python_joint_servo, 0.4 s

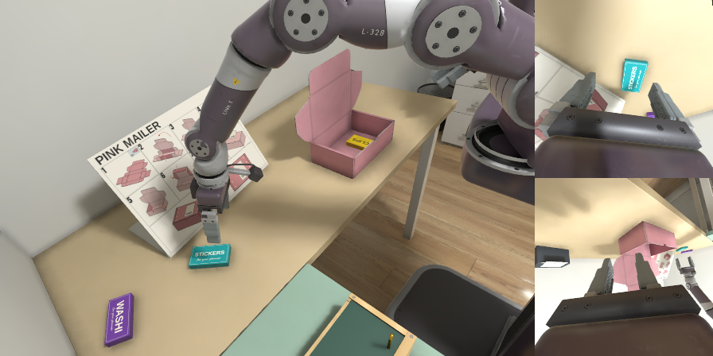R joints 52 36 27 119 -96 -51 -3, 353 -279 158, 54 57 -62, -72 69 0, 40. L joints 36 59 8 74 -2 30 8, 486 501 104, 11 11 -99, -67 75 0, 94. Torso joints 757. Base. Camera 12 692 605, 62 -46 -64, -68 -72 -15
right.servo_j([0.902, 0.631, 0.471, 2.078, -1.679, -0.895, -0.051])
right.gripper.move(0.040)
left.servo_j([0.626, 1.021, 0.144, 1.298, -0.039, 0.522, 0.136])
left.gripper.move(0.094)
torso.move(0.757)
base.move(0.000, 0.000, 0.000)

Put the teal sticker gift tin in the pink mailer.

left.servo_j([0.695, 1.132, 0.087, 1.136, -0.031, 0.603, 0.133])
